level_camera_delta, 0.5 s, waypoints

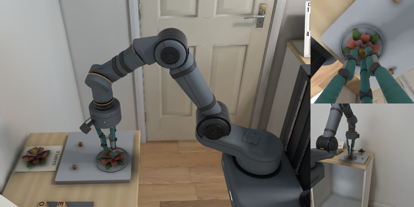R -177 799 801, 0 100 0, -100 0 -5, 21. Base. Camera 871, -1 60 80, 100 2 0

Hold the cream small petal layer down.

R505447498501500532545 B500500500
